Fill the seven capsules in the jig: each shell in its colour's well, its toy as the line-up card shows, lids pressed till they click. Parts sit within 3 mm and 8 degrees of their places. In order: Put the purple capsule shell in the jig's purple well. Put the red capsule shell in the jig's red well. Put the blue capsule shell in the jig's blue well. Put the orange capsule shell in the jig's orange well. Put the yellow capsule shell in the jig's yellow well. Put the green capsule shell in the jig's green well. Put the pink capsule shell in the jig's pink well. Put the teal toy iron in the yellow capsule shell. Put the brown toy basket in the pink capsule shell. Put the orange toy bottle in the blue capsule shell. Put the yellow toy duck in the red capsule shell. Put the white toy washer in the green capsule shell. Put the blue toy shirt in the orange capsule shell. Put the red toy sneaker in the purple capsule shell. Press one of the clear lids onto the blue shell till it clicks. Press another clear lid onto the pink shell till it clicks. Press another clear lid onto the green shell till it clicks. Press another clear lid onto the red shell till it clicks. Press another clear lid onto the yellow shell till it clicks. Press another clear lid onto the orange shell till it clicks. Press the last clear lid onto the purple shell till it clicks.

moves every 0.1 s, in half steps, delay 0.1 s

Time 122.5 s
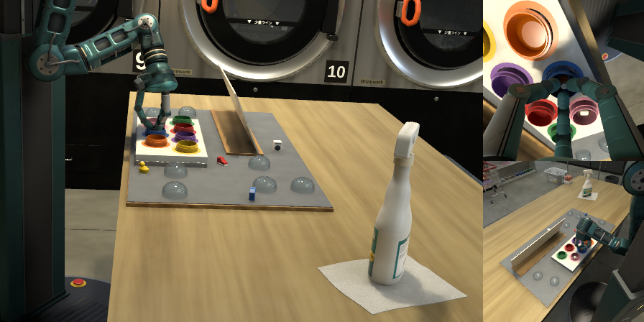C518 R455624691500600500440500580011t500486653i512507652m488507653e387586678

R506446510
R508454514
R506472510
R502490504
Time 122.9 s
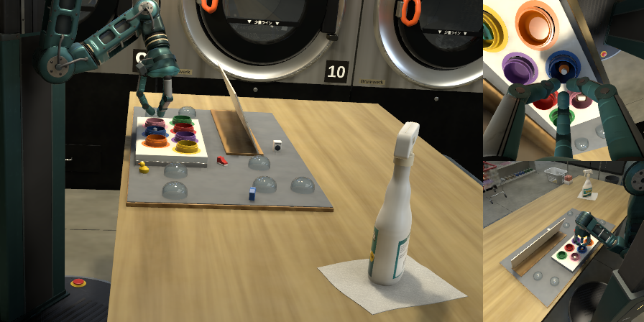C518 R456615693500600501440500580011t500486653i512507652m488507653e393587680

hold
hold
R500500481500510500500t500498500i503502500m497501500
R501500463500520500500t500492500i507504500m493504500
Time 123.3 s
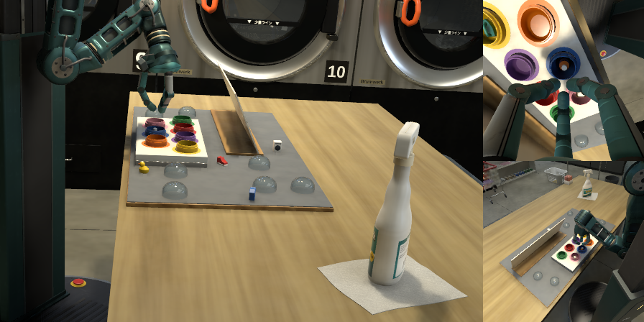C518 R456612694500600500440500580011t500486653i512507652m488507653e395588681

R501506447500530500500t500487500i512507500m488507500
R500514437499536502500t500487500i512507500m488507500
R499516434497538501500
R499514434498536499500t500496500
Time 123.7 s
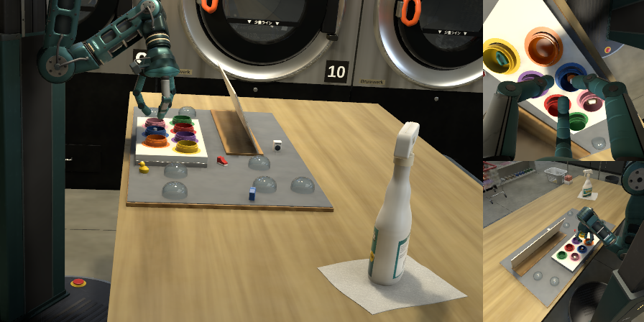C518 R456614683499600501458499591034t500474653i522513652m478513653e393587684

R497512435498538499500
R498512436498538499500
R500512437498538499500
R499512439499536502500
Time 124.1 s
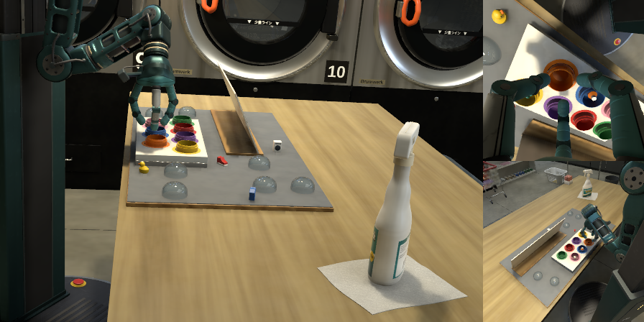C518 R456616669500600501485499599044t500470653i526515652m474515653e393588688

R499512439499536502500
R499512439498538499500
R498512441498538499500
R498512441497536501500
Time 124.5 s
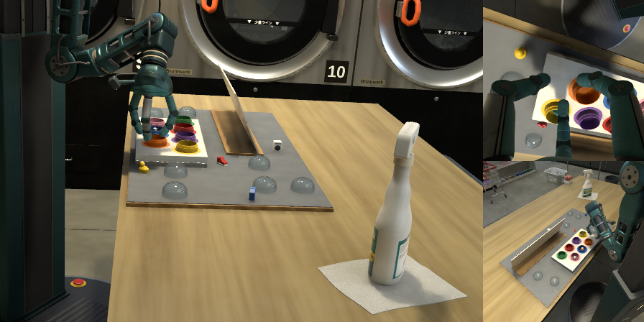C518 R455619656500600501513499599044t500470653i526515652m474515653e400588690

R497512442499538502500
R499512443499538502500
R498512448497534501500
R497510454498530499500
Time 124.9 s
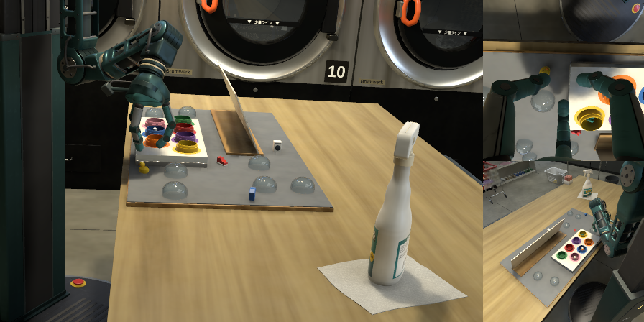C518 R455622643500600501540499592044t500470653i526515652m474515653e408589688

R497506473500518500500
hold
hold
R500498500
